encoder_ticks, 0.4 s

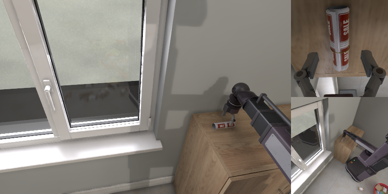R joints -12 58 58 0 -89 83, 636 121 281, 1 0 -100, -95 -31 -1, 61. Torso joints 556. Camera -124 511 960, 79 6 -61, 12 -99 5
1915,58,58,2049,1031,2997,61,556

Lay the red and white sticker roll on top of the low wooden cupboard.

1915,58,58,2049,1030,2997,61,596
